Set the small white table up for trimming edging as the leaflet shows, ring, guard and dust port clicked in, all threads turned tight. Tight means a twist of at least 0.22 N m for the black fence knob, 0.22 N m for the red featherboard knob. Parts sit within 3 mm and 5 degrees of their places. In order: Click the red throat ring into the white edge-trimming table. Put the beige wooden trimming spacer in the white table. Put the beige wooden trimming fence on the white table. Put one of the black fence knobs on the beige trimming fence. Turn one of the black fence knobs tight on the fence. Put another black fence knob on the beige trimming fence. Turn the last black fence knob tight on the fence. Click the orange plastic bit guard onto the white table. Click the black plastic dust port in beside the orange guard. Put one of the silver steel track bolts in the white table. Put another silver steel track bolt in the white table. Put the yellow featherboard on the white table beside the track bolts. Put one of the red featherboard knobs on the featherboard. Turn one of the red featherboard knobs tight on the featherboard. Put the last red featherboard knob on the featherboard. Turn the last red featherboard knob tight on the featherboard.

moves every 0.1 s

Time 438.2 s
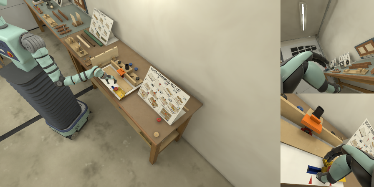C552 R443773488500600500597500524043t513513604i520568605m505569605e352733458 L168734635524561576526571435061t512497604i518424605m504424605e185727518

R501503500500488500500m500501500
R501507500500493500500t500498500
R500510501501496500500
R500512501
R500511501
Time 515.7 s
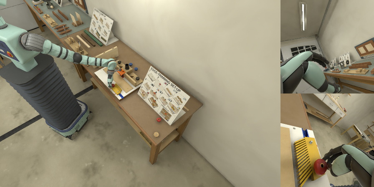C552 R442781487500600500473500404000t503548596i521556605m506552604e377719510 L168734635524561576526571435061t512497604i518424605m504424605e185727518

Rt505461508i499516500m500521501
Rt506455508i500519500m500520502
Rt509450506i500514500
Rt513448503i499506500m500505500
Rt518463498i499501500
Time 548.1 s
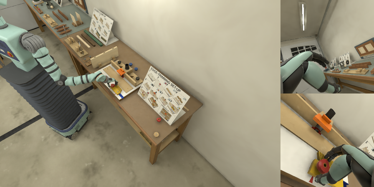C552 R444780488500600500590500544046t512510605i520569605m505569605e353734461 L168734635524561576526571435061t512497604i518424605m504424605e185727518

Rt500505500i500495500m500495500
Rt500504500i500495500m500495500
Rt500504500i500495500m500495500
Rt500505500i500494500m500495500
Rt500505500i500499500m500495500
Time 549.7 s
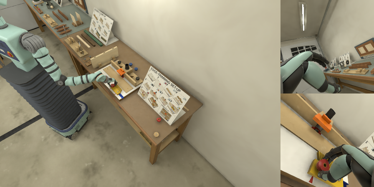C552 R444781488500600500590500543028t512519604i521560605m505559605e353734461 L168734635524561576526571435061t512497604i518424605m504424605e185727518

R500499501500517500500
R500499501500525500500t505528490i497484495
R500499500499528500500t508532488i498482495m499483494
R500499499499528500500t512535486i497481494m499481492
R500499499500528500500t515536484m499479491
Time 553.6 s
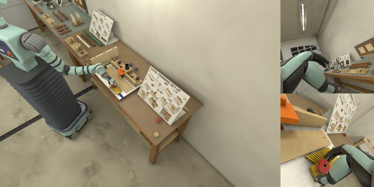C552 R444781488500600500587500451047t513510604i521569605m506569605e350737493 L168734635524561576526571435061t512497604i518424605m504424605e185727518

R500493500
R500487500
R500481500
R500478500
R500480500
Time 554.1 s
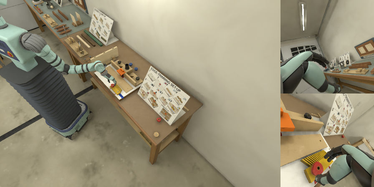C552 R444772488500600500587500451046t513510605i521569605m506569605e350737496 L168734635524561576526571435061t512497604i518424605m504424605e185727518

R501485500
R501491500
hold
hold
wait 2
R500506501t500499500i499501500m500501500
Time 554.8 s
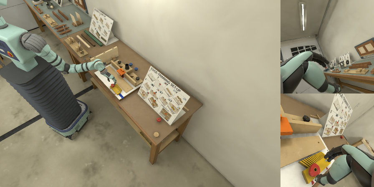C552 R444769488500600500587500451046t513510605i521569605m506569605e351736497 L168734635524561576526571435061t512497604i518424605m504424605e185727518

R500512501
R500514501i500501500
R500514501
R500513500
R500512500
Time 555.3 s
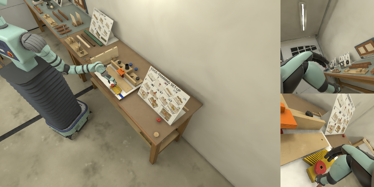C552 R444777488500600500587500451048t513509605i520569605m506570605e350737495 L168734635524561576526571435061t512497604i518424605m504424605e185727518

R500510500
R500507500499500500500
R500503500
hold
hold
Rt500505500i500495500m500495500
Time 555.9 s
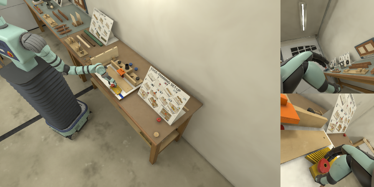C552 R444781488500600499587500451048t513509605i520569605m506570605e350737494 L168734635524561576526571435061t512497604i518424605m504424605e185727518

hold
Rt500505500i500495500m500495500
Rt500504500i500495500m500495500
Rt500504500i500495500m500495500
Rt500504500i500494500m500495500
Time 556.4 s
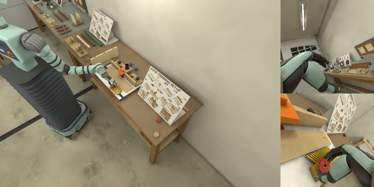C552 R444781488500600499587500451035t513516605i520563606m506563606e350737494 L168734635524561576526571435061t512497604i518424605m504424605e185727518

Rt500504500i499500500m500500499
Rt500501500m500501500
Rt501513497i499492498m500493498
R500499500t502526492i499483496m499485496
Rt504535485i498478493m499480492
Rm499482493
Rt504535485i497479494m500482493
hold
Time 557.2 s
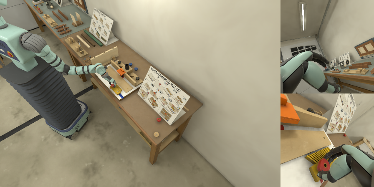C552 R444781488500600499587500451028t513520604i521560606m505560605e350737494 L168734635524561576526571435061t512497604i518424605m504424605e185727518

hold
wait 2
R500499500500490500500
R500499500500481500500
R501499501501477500500
R501499501501476500500e499502469
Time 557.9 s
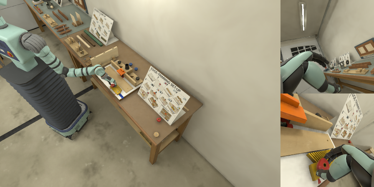C552 R444781488500600499594500467028t517520604i521560606m505559605e348738487 L168734635524561576526571435061t512497604i518424605m504424605e185727518

R500499501500477500500t498535485i497479493
R500499502500477500500
R500499502501477500500
R500499502501478500500t495535484
R500499501500486500500
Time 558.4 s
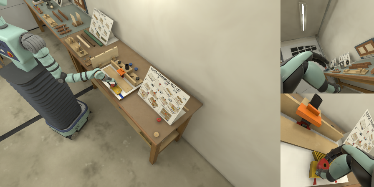C552 R444781488500600500599500513027t518520604i519560606m505559605e349737472 L169734634524561576526571435061t512497604i518424605m504424605e185727518

hold
Rt495535484
hold
R500499501500498500500t494535484i499480493
R500499501500490500500
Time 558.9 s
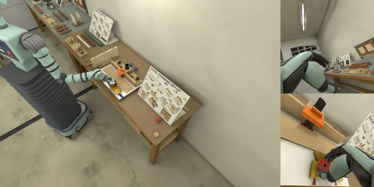C552 R444781488500600500598500518028t516519604i520560605m505559605e350737470 L168734635524561576526571435061t512497604i518424605m504424605e185727518

R500499501500481500500
R500499500500477500500i497482495
R500499499500477500500
R500499499501477501500
R501499499501477501500
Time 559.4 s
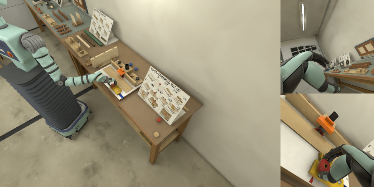C552 R444781488500600500584500555028t510519604i521558605m506561605e355732458 L168734635524561576526571435061t512497604i518424605m504424605e185727518

R501499499500476500500
R501499499500478500500t503535485i497483494
R501499499500487500500
R501499500500495500500
hold
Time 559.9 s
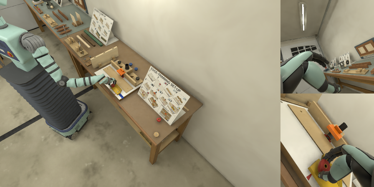C552 R444781488501600500564499577027t510519604i522558605m506561605e361728454 L168734635524561576526571435061t512497604i518424605m504424605e185727518

hold
R501499499499489500500e509496502
R501499500499477500500t504535485
R501499500500473501500
R501499500500473501500
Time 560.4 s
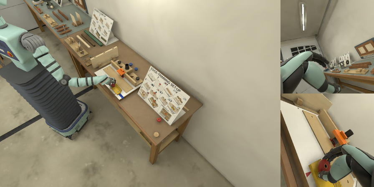C552 R444781488501600500546500589027t510519604i522558605m506561605e367725454 L168734635524561576526571435061t512497604i518424605m504424605e185727518

R501499500500473500500
R501499500500475500500
R501498500500484500500
Rt504535485i496482494
hold
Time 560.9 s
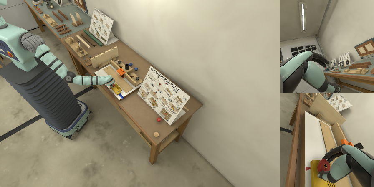C552 R444781488501600501509499600028t511519604i522558605m506560605e375720457 L169734635524561576526571435061t512497604i518424605m504424605e185727518

hold
R499499502
R498499503
R498499504
R497499505t505536485
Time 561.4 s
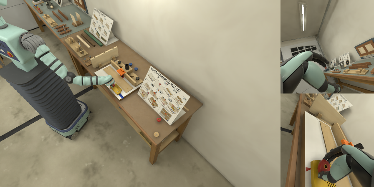C552 R444781488501600501508499600028t511518604i521558605m506560605e375720457 L169734634524561576526571435061t512497604i518424605m504424605e185727518

hold
hold
R498499504499490501500
R498499503499480500500t507537484i498484494
R498499504500477500500
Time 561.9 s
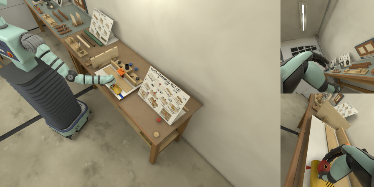C552 R444781488501600500490500599028t511517604i521556605m506559605e379718459 L169734634524561576526571435061t512497604i518424605m504424605e185727518

R498499504500477501500
R498499503500477501500
R497499503500478500500
R497499503500486500500
hold
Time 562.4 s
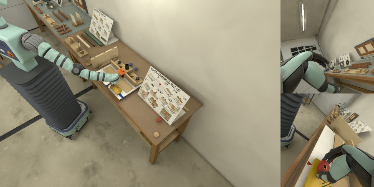C552 R444781489501600501458500591028t514516605i521556605m506557605e389710468 L169734635524561576526571435061t512497604i518424605m504424605e185727518

Ri497486495m499486494
hold
hold
R500499501
R501499499
R501499499
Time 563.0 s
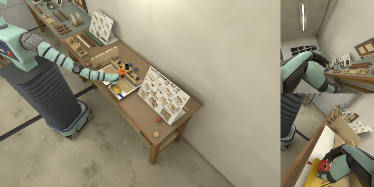C552 R444781488500600501457500591028t514518604i521558605m506559605e391708469 L169734634524561576526571435061t512497604i518424605m504424605e185727518

Rt503534486
Rt502527491i498488497m499488496
Rt502529490i498487497m499487496
Rt501524493i498489497m500489497
Rt500508499i499496499m500496499
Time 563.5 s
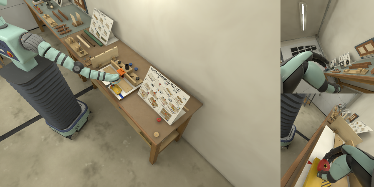C552 R444781488500600501457499590028t514518604i521559605m505560606e392708470 L168734635524561576526571435061t512497604i518424605m504424605e185727518

Rt500499500i500500499m501500500
Rt500498500i500501500m500501500
R500499500i500501500
Rt500498499i500502500m500502499
Rt500494499i500505500m500505499
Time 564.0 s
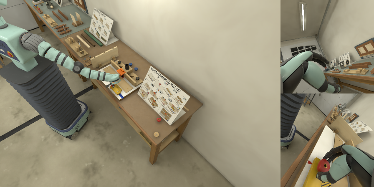C552 R444781488500600501457499590034t514515604i521562605m505563605e392708470 L169734635524561576526571435061t512497604i518424605m504424605e185727518

Rt499492500i499510500m500510499
Rt499494500i499508500m500508500
Rt499498501i499503500m500502501
hold
Rm500498500
Rt500501500
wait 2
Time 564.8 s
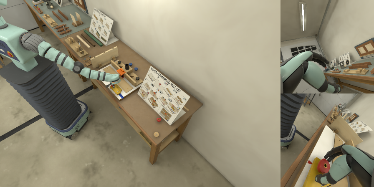C552 R444781488500600501457499590046t513510605i520569605m505569605e392708470 L169734635524561576526571435061t512497604i518424605m504424605e185727518

R500499501499519500500
R500499501499538500500
R498498499501545500500
R498498499501547499500e455529472
R499498500501547499500
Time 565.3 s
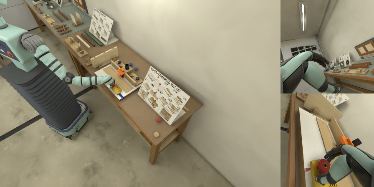C552 R444781488500600499527501596046t513510604i520569605m506569605e373721455 L168734634524561576526571435061t512497604i518424605m504424605e185727518

R499499501501546499500
R500499501501546499500e464519498
R500499501501546499500
R500499501500547499500e470522523
R500499501500546499500
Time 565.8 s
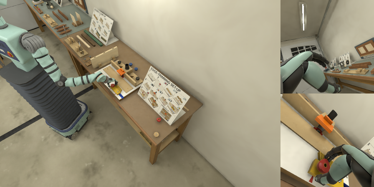C552 R444781488500600500591500541046t513510604i520569605m506569605e355732457 L168734635524561576526571435061t512497604i518424605m504424605e185727518

R500499501500546499500
R500499502499547500500
R500499502499547500500
R500499501499543500500
R500499501498527500500
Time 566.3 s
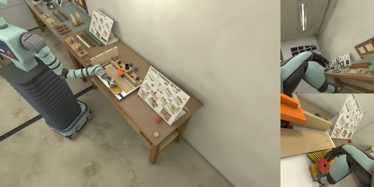C552 R444781488500600501594501466046t513510604i520569605m506569605e349738484 L168734635524561576526571434061t512497604i518424605m504424605e185727518

hold
hold
hold
hold
hold
Rt500505500i500495500m500495500
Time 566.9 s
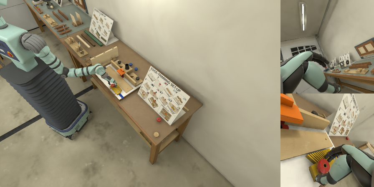C552 R444780488500600500591500459046t513510604i520569605m506569605e349738488 L168734635524561576526571435061t512497604i518424605m504424605e185727518

hold
Ri500495500m500495500
Rt500504500i500495500m500495500
Rt500504500i500495500m500495500
Rt500504500i500495500m500495500
